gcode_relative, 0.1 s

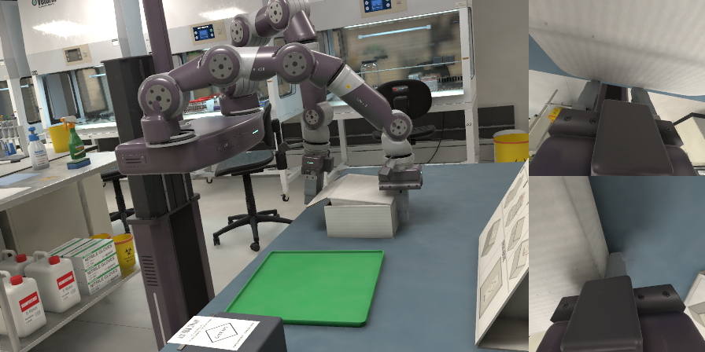R 554 -6 27, 0 0 -100, 100 4 0, 0. L 307 54 61, -18 0 -98, 4 -100 0, 58. Base. Camera 802 -1218 461, -43 87 -23, 90 41 -14

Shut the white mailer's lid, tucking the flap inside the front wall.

T2 G91 G1 X0.0 Y0.0 Z0.0 A0.0 B0.0 C0.0 S57.6
